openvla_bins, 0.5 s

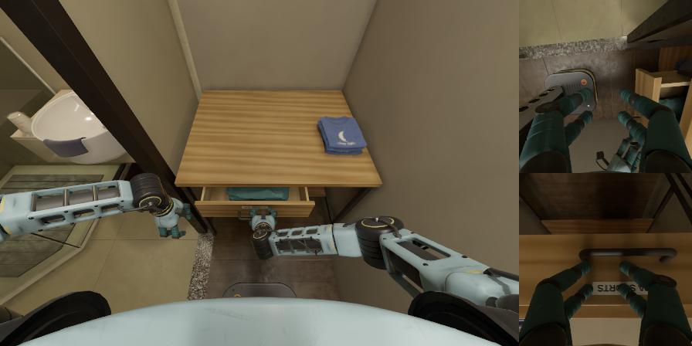R 14 172 777, 1 -19 98, -100 -1 1, 37, tips 18 -26 131, 19 26 131, -19 26 132, -19 -26 131. L -264 170 619, 0 57 82, 10 -82 57, 36, tips 18 26 131, 19 -26 131, -19 -27 131, -19 27 131. Base. Head 0 55. Camera 827, 0 -57 -82

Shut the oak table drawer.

128 110 142 135 128 128 84 128 128 128 128 128 128 128 128 127 128 128 128 128 128 128 128 128 128 81 128 128 128 128 128 128 128 128 128 128 128 128 128 128 128 128 128
